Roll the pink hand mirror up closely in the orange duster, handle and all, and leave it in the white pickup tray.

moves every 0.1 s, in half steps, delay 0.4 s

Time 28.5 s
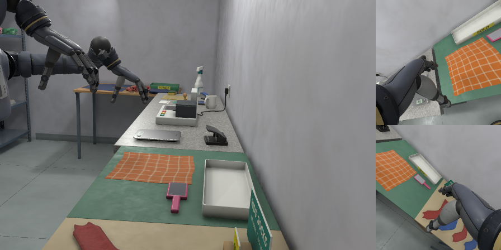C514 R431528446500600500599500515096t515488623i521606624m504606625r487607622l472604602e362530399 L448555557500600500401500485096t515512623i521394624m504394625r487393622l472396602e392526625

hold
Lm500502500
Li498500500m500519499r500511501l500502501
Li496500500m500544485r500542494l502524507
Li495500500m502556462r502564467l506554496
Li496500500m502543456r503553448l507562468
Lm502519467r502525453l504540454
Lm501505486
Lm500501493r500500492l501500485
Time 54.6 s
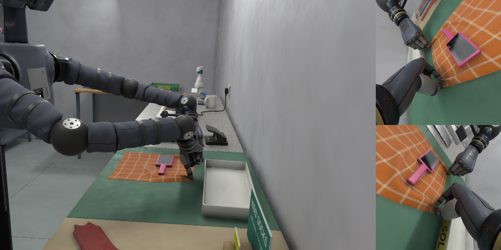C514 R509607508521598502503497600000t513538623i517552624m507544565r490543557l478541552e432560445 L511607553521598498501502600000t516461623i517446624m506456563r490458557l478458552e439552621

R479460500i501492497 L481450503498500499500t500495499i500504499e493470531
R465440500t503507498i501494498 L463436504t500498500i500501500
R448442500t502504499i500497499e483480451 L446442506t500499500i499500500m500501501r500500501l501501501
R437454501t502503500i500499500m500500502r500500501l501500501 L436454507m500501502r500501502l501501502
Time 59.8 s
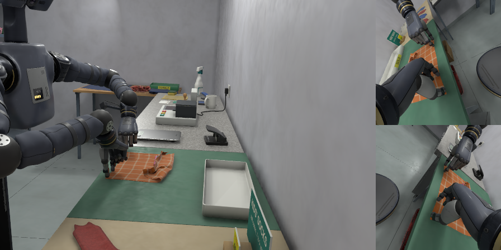C514 R441606508501600502514498599021t515521624i515573625m506543574r490540566l479539560e405563413 L443606560501600498488502599021t514479624i515428626m507456574r490460566l478461559e409546656

R502516509m500500497r500500497 L504506495t501490498i501509498m500500497r500500497l501500498
R502514509t500508499i500497499m500500497r500500497 L504506495t501487497i501511497
R502514509i500497499m500500497r500500497l500500498 L504504495m500500497r500500497l501499497
R502512507t500506500m500500497l500500498 L504502495m500500497r500500497
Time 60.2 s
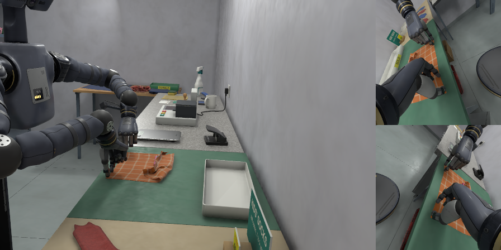C514 R441607508501600501514498599011t515527623i516563623m506543571r490540563l479539557e405563413 L443606560501600498489502599015t515475624i515433626m507456574r490460566l478461559e409546656

R502512507i500498500m500500497r500501497l500500498 L502502494t500497499i500503499m500500497r500500497l501500498
R500512506t500504500i500498500m500500497l500501498 L502500494t500498500i500503499m500500497r500500497l500500498
R500512506t500504500i500498500m500501498 Lt500498500m500500497r500500497l500500498
Rt500504500i500497500r499501499 Lm500500497l500500498
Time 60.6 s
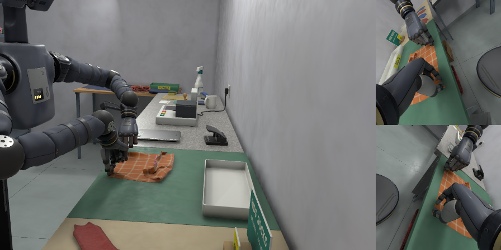C514 R442607510501600502514498599002t516534622i516559623m506543567r490540560l479540554e406563414 L443607558501600498489502599000t516463622i516444623m507456571r490460563l479460557e411547655

Rm500501499l500501499 Lt500497500i500503500m500500497r500499497l500499498
Rt500504500i500497500m500501499r500501499 Lm500500497l500499498
Ri500497499r500501499 Lm500500497l500499498
Rt500503499 L502502501m500499498r500499499
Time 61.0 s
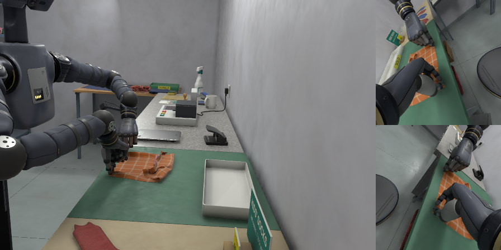C514 R442607511501600502514498599000t516537622i517556623m506544564r490541557l479541552e406564414 L443607557501600498489502599000t516461622i517445623m507456567r490460560l479460554e411547654

Rt501504499i501496499r500501499 L502502499t501495499i501505499l500499499
R501512504 L503502497r499499499
L503502497t501494498r499499499
Lt501493498i501506498r499498499
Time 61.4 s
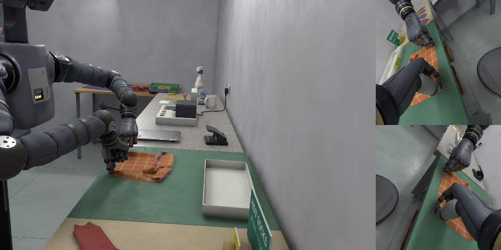C514 R442607511501600503514497599000t516540622i517555623m506545562r490542556l478542551e406564414 L443607557501600498489503599000t515461622i517446623m507456564r490459557l478459552e411547654

hold
Lt500493498
Li501507498
hold
